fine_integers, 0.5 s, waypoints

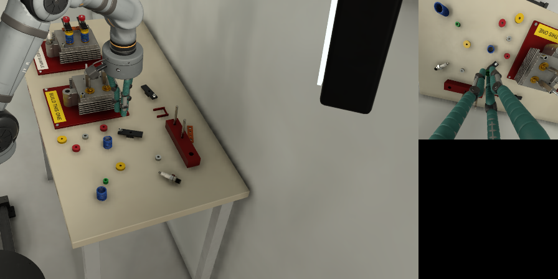R 507 51 985, 0 0 -100, -86 51 0, 12. Base. Camera 224 -830 1808, 40 59 -70, 89 -42 15
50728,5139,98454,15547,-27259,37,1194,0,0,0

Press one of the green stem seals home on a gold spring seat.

51282,21456,99748,15579,-27278,-29,640,-5,-15,1
